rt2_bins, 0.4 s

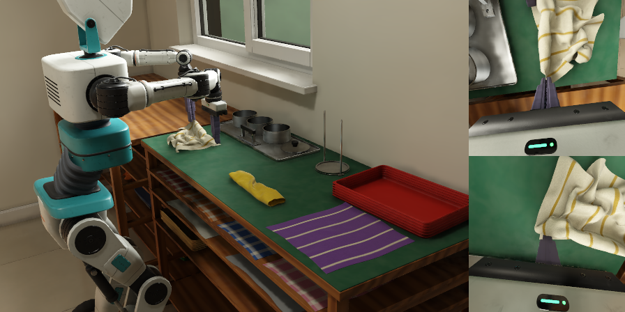R 535 70 13, 1 0 -100, 3 100 0, 0. L 532 276 57, -1 -9 -100, -100 3 0, 2. Base. Camera -401 -1705 702, 46 81 -35, 86 -51 -5

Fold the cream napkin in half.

0 128 128 128 128 128 128 254 128 129 127 128 128 128 255 128 128 128
